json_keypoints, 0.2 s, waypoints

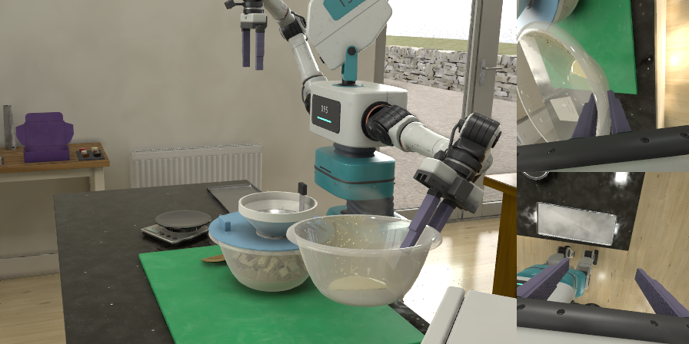R 300 -250 435, 0 0 -100, 0 -100 0, 128. L 327 796 167, 54 7 -84, -84 3 -54, 19. Base. Camera 961 1747 590, -32 -92 -24, -95 32 1
{"right": {"points": [300.3, -249.7, 555.0, 300.3, -175.6, 435.1, 300.3, -323.6, 434.9]}, "left": {"points": [261.3, 787.5, 267.3, 310.3, 796.3, 156.3, 342.9, 795.2, 177.4]}, "base": [0.0, 0.0, 0.000]}

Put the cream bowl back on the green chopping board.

{"right": {"points": [300.1, -249.9, 555.0, 300.1, -175.8, 435.1, 300.1, -323.8, 434.9]}, "left": {"points": [241.7, 792.5, 240.5, 297.1, 796.2, 133.7, 314.0, 795.9, 144.3]}, "base": [0.0, -0.1, 0.000]}
